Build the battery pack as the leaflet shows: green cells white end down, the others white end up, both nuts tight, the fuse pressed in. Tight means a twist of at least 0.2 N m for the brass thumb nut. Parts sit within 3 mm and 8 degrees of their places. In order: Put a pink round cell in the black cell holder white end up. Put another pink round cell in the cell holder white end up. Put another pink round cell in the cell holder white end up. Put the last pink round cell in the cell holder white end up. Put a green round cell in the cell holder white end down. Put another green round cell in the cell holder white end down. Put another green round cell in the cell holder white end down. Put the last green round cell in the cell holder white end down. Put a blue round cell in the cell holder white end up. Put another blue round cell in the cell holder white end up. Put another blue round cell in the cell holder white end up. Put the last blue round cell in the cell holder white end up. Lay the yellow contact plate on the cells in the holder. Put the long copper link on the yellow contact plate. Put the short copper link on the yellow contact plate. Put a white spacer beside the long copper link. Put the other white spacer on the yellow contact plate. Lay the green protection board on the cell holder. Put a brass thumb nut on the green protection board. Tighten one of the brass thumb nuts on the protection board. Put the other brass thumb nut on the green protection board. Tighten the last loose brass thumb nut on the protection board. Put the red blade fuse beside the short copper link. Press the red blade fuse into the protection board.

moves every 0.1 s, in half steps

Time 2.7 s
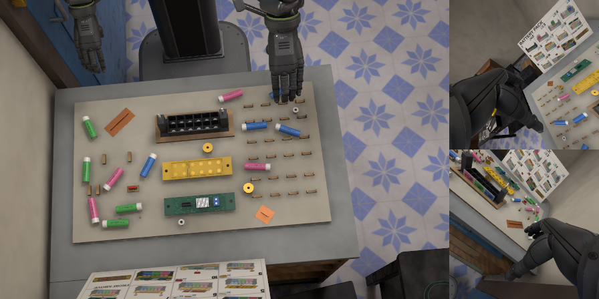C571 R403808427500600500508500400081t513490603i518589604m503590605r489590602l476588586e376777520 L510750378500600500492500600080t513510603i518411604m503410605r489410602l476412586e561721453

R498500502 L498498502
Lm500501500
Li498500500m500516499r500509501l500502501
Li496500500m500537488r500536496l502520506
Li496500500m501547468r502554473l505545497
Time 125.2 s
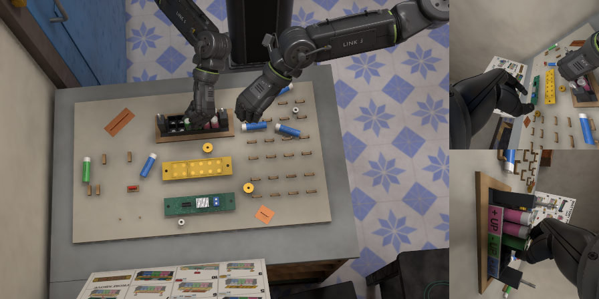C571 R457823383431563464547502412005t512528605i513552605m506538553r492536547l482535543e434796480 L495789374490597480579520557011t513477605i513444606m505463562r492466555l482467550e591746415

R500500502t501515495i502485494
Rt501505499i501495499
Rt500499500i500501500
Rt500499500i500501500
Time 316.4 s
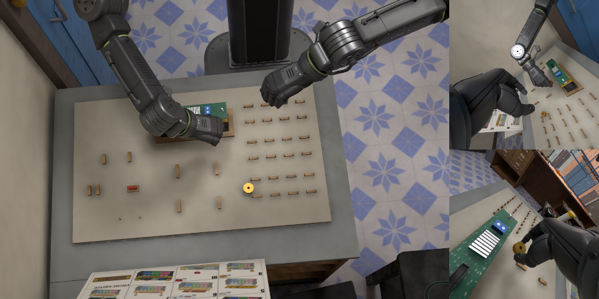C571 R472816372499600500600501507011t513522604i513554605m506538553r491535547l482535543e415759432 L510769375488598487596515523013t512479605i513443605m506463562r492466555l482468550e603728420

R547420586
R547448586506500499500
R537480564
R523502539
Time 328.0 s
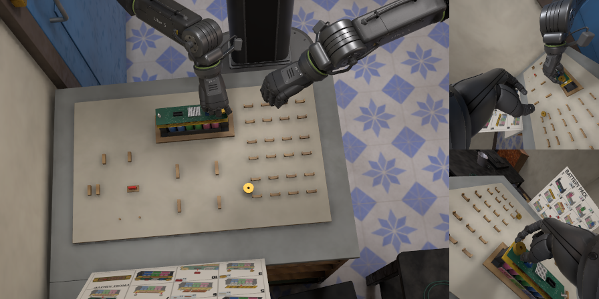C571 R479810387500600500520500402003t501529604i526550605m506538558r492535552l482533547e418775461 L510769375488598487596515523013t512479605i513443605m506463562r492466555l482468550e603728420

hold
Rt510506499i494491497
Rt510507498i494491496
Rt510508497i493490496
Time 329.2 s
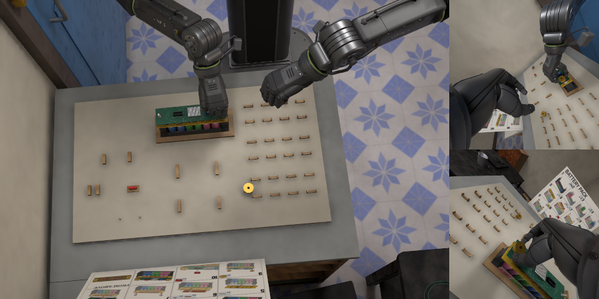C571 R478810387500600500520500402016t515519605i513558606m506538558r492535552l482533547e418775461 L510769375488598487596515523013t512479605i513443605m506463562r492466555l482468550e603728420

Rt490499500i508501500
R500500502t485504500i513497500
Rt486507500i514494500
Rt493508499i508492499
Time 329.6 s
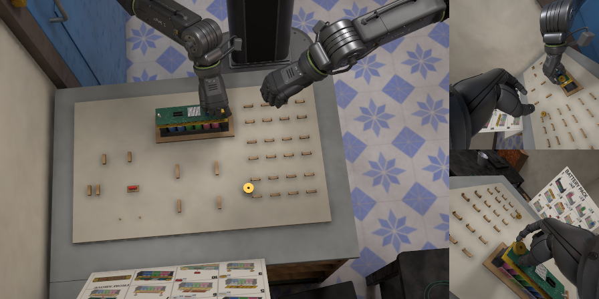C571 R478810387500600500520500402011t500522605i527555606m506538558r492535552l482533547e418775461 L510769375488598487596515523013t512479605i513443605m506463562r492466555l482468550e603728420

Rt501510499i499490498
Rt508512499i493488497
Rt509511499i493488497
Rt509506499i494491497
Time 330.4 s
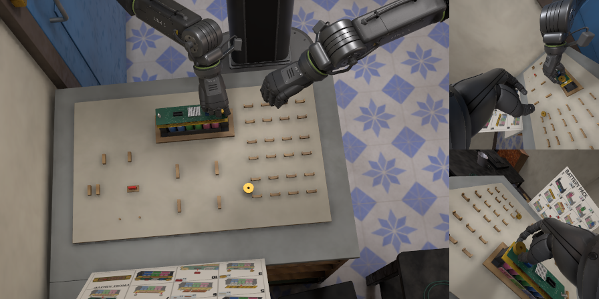C571 R479810387500600500520500402007t505525605i521553606m506538558r492535552l482533547e418775461 L510769375488598487596515523013t512479605i513443605m506463562r492466555l482468550e603728420

Rt511509497i494490496
Rt510510496i494489496
Rt509512496
hold
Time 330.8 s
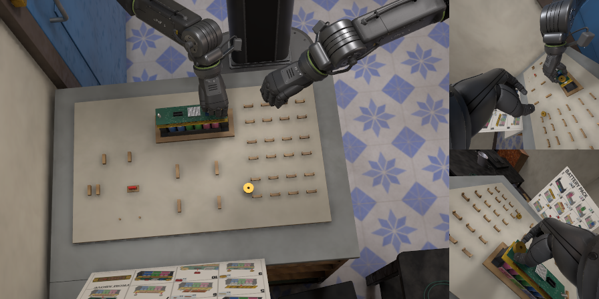C571 R478810387500600500520500402011t514523604i513554605m506538558r492535552l482533547e418775461 L510769375488598487596515523013t512479605i513443605m506463562r492466555l482468550e603728420

Rt502498500i499502500
Rt501495500i499505500
Rt499495500i501504500
Rt493498500i506502500
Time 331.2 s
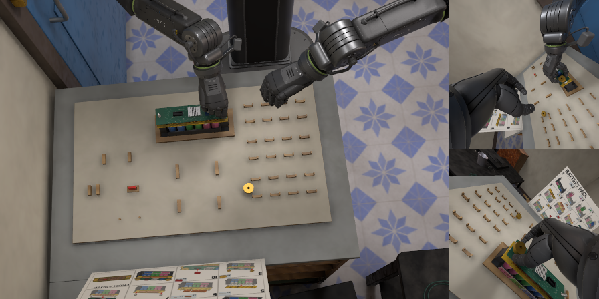C571 R478810387500600500520500402017t514518604i513558605m506538558r492535552l482533547e418775461 L510769375488598487596515523013t512479605i513443605m506463562r492466555l482468550e603728420

Rt487502500i512498500
Rt485506500i514495500
Rt490508500i510493500
Rt498509500i502491499
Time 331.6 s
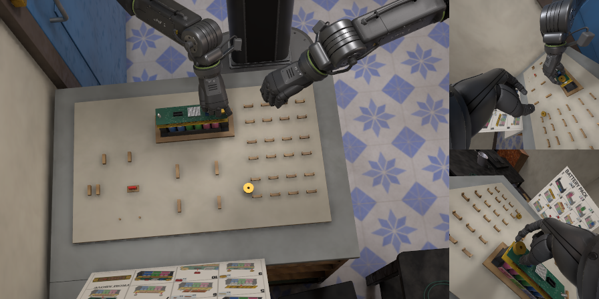C571 R478810387500600500520500402011t500523605i527554606m506538558r492535552l482533547e418775461 L510769375488598487596515523013t512479605i513443605m506463562r492466555l482468550e603728420

Rt506511499i496489498
Rt509512498i492488496
Rt510507499i494490497
Ri494491497
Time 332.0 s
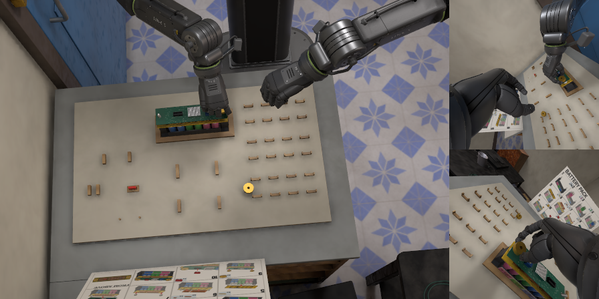C571 R478810387500600500520500402004t502528604i525551606m506538558r492535552l482533547e418775461 L510769375488598487596515523013t512479605i513443605m506463562r492466555l482468550e603728420

Rt510507499i494491497
Rt510507498i493491496
Rt511508497i493491496
Rt512509497i494490496
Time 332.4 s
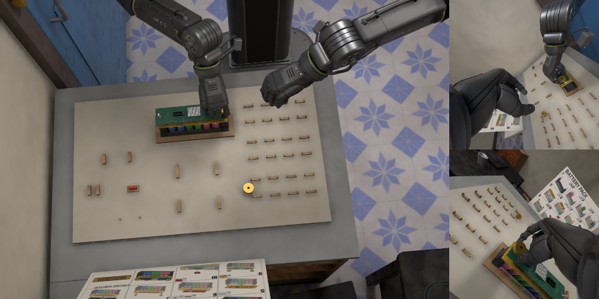C571 R479810387500600500520500402009t506524605i520554606m506538558r492535552l482533547e418775461 L510769375488598487596515523013t512479605i513443605m506463562r492466555l482468550e603728420

Ri495489496
Rt510512496i496488496
hold
Rt504499500i497501500
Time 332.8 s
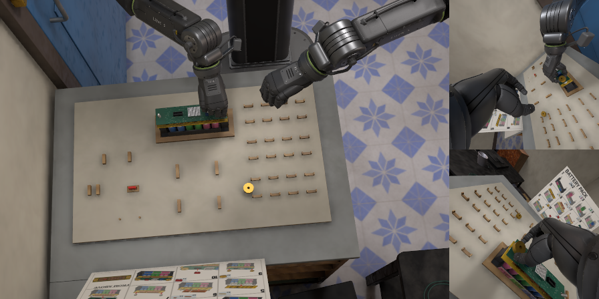C571 R478811387500600500520500402011t513523604i513555606m506538558r492535552l482533547e418775461 L510769375488598487596515523013t512479605i513443605m506463562r492466555l482468550e603728420

Rt502496500i498504500
Rt501496500i499504500
Rt497497500i504503500
Rt490500500i510500500
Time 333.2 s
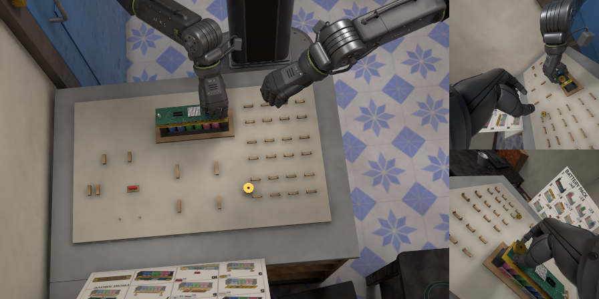C571 R478810387500600500520500402017t513518605i514559606m506538558r492535552l482533547e418775461 L510769375488598487596515523013t512479605i513443605m506463562r492466555l482468550e603728420

Rt486504500i514496500
Rt486507500i512493500
Rt494508499i505492499
Rt503511499i498490498
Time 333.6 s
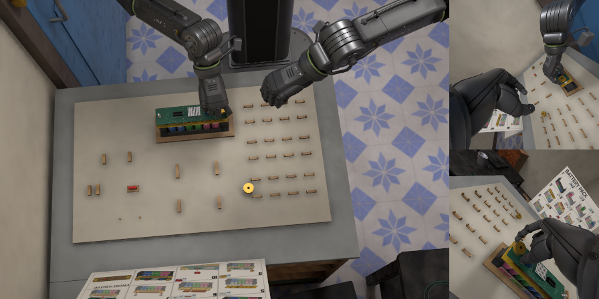C571 R478810387500600500520500402007t499525605i527552606m506538558r492535552l482533547e418775461 L510769375488598487596515523013t512479605i513443605m506463562r492466555l482468550e603728420

Rt509513499i493488497
Rt510508499
Rt510506499
Rt510506499i494490497
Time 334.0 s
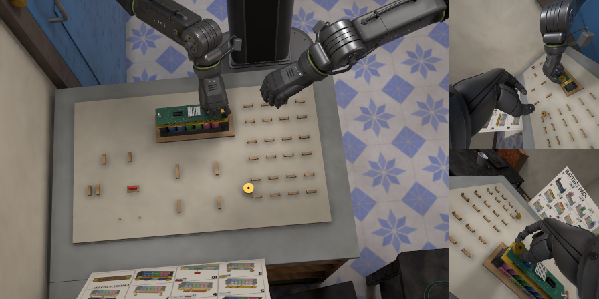C571 R478810387500600500520500402004t502528604i525551606m506538558r492535552l482533547e418775461 L510769375488598487596515523013t512479605i513443605m506463562r492466555l482468550e603728420

Rt510506498i493490496
Rt511507498
Rt511508497i493490495
Rt511509497i494489496
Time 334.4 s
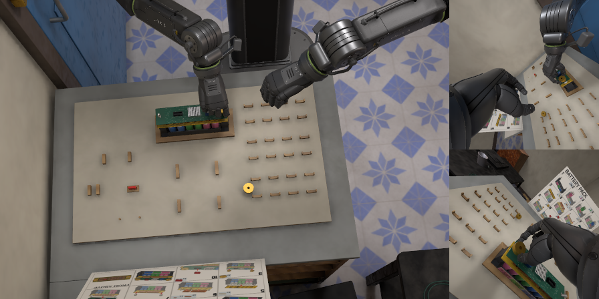C571 R478810387500600500520500402009t507525604i519554606m506538558r492535552l482533547e418775461 L510769375488598487596515523013t512479605i513443605m506463562r492466555l482468550e603728420

Rt511510497i495488496
Ri497488496
Rt505499500i497500500
Rt504496500i499502500
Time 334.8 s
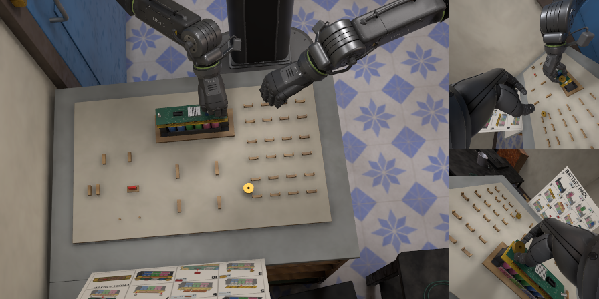C571 R478810387500600500520500402012t513522604i512556606m506538558r492535552l482533547e418775461 L510769375488598487596515523013t512479605i513443605m506463562r492466555l482468550e603728420

Rt503495500i499504500
Rt500496500i502503500
Rt492499500i507501500
Rt487503500i513497500
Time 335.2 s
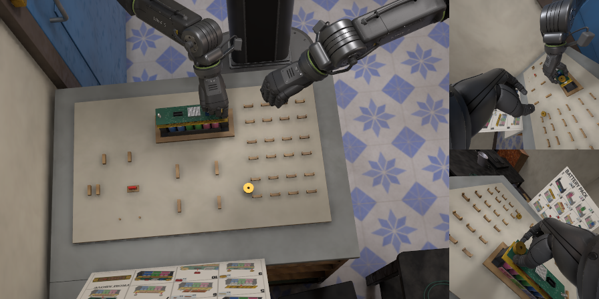C571 R478810387500600500520500402017t510518605i517559606m506538558r492535552l482533547e418775461 L510769375488598487596515523013t512479605i513443605m506463562r492466555l482468550e603728420

Rt485506500i514494500
Rt491508500i509493499
Rt499509499i500491498
Rt507512499i494488497
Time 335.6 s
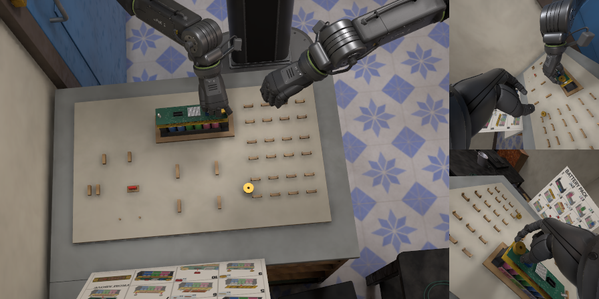C571 R478810387500600500520500402004t500527604i527551605m506538558r492535552l482533547e418775461 L510769375488598487596515523013t512479605i513443605m506463562r492466555l482468550e603728420

Rt509512499i492488497
Rt510506500i494490498
Rt510506499i494491497
Rt510507498i494491496
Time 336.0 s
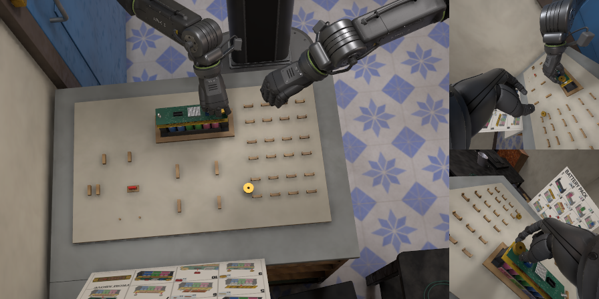C571 R478810387500600500520500402005t503527605i524551606m506538558r492535552l482533547e418775461 L510769375488598487596515523013t512479605i513443605m506463562r492466555l482468550e603728420

Rt510507498i493490496
Rt510508497i493490496
Rt511509497i494489496
Ri495489496
